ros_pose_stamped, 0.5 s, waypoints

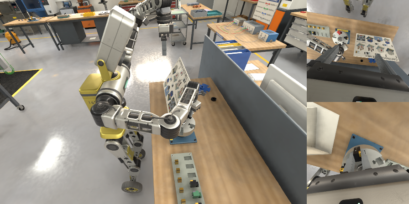R 476 -26 1012, 0 0 -100, 66 -75 0, 20. L 329 90 1393, 0 0 -100, 0 100 0, 110. Base. Camera 325 -647 1688, -8 74 -67, 100 4 -7
right_pose: {position: {x: 0.4757, y: -0.0259, z: 1.0122}, orientation: {x: 0.936, y: 0.352, z: 0.001, w: 0.000}}
right_gripper: {position: 0.0196}
left_pose: {position: {x: 0.3294, y: 0.0896, z: 1.3930}, orientation: {x: 0.000, y: -1.000, z: 0.001, w: 0.000}}
left_gripper: {position: 0.1100}
base: {forward: 0.0000, left: 0.0000, turn_left: 0.000}

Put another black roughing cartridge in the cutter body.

right_pose: {position: {x: 0.4756, y: -0.0259, z: 1.0041}, orientation: {x: 0.936, y: 0.353, z: 0.005, w: -0.003}}
right_gripper: {position: 0.0326}
left_pose: {position: {x: 0.3290, y: 0.0896, z: 1.3931}, orientation: {x: 0.000, y: -1.000, z: 0.001, w: 0.000}}
base: {forward: -0.0001, left: 0.0000, turn_left: 0.000}
